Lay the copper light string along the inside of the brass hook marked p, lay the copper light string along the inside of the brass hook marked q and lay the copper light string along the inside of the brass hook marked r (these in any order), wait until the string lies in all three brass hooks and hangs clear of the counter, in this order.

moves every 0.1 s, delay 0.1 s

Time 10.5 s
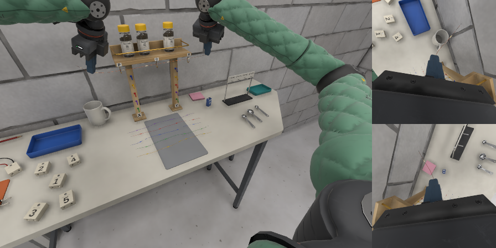C539 R526555436510589544586514451000e627558368 L421556385460589520516486598000e355503283

R495504506 L495505506
R497508503 L497508503
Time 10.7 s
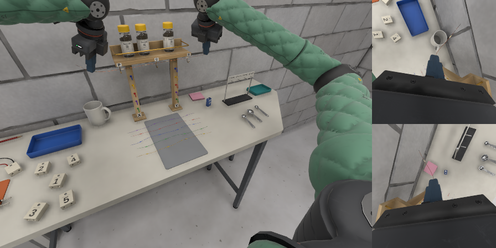C539 R525556438510589544586514452000e625559370 L420556388460589520516486598000e355504284

R500510498500500501500 L500510498
R502510494499500502500 L502510495502501498500
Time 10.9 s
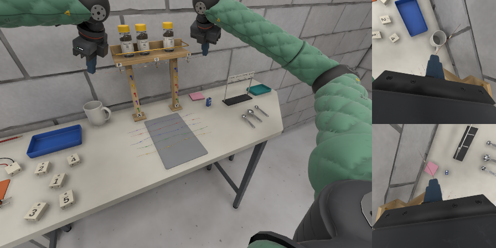C539 R524558439510589544586514452000e625559370 L419558389460589520517486598000e355505284

R502511494497500507500 L502512494504501493500
R499514495494500513500 L501514496506500487500
